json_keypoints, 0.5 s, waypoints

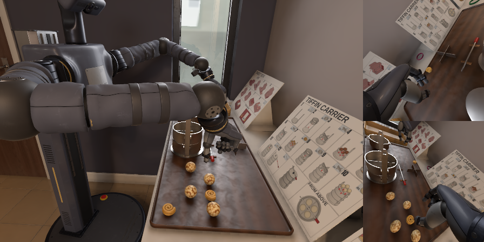R 590 -222 155, -11 11 -99, 60 80 2, 28, tips 15 17 125, 15 77 125, 6 43 74, -10 41 66, -21 39 60. L 589 256 138, 0 0 -100, -93 38 -1, 15, tips 15 -32 125, 24 -62 126, 6 -62 125, -10 -40 66, -21 -39 60. Base. Camera 574 -708 454, -15 91 -39, 98 18 3
{"right": {"points": [602.8, -234.9, 273.2, 575.0, -241.4, 154.1, 604.3, -202.8, 155.1], "thumb": [14.9, 16.8, 124.5], "index": [14.9, 77.1, 125.2], "middle": [6.2, 43.3, 74.2], "ring": [-10.1, 40.6, 66.0], "little": [-21.1, 39.3, 59.6]}, "left": {"points": [588.5, 256.7, 257.8, 572.9, 262.8, 137.7, 605.0, 249.8, 137.8], "thumb": [15.5, -32.1, 124.7], "index": [23.9, -61.9, 125.8], "middle": [6.1, -61.7, 125.0], "ring": [-9.8, -39.8, 66.1], "little": [-21.0, -39.1, 59.5]}, "base": [0.0, 0.0, 0.000]}

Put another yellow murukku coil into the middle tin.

{"right": {"points": [608.3, -244.5, 139.8, 580.4, -250.6, 20.8, 609.4, -212.5, 21.7], "thumb": [15.0, 16.8, 123.8], "index": [14.9, 77.2, 125.2], "middle": [6.2, 43.4, 74.4], "ring": [-10.2, 40.6, 65.6], "little": [-20.7, 39.3, 59.7]}, "left": {"points": [588.6, 256.7, 257.4, 572.6, 263.0, 137.4, 605.5, 249.7, 137.5], "thumb": [15.6, -31.9, 124.7], "index": [23.8, -61.7, 125.8], "ring": [-9.9, -39.7, 66.1], "little": [-21.5, -39.1, 58.9]}, "base": [0.0, 0.0, -0.001]}
